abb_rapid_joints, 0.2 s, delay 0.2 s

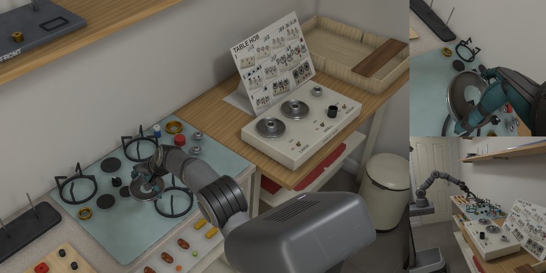R joints 3 35 -15 85 36 28 -39, 617 -102 135, 1 1 -100, 100 -2 1, 81, tips 13 -20 98, 18 96 100, 4 96 102. Torso joints 584. Base. Camera -166 435 1159, 52 -53 -66, -73 -68 -3
MoveAbsJ [3.2,35.1,-15.1,84.7,36.0,27.9,-38.8], vmax, fine, tool0;
g_MoveTo 80.6;
Set_thumb [12.8,-20.0,98.2];
Set_index [17.9,96.4,100.1];
Set_middle [3.7,96.2,102.0];
Set_torso [584.3];
Set_base [0.0,0.0,0.0];

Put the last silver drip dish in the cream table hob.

MoveAbsJ [6.4,35.2,-15.6,84.6,39.3,29.2,-43.9], vmax, fine, tool0;
Set_thumb [11.1,-14.0,100.2];
Set_index [17.9,86.8,104.1];
Set_middle [3.7,88.4,103.8];
Set_base [0.0,0.1,0.0];
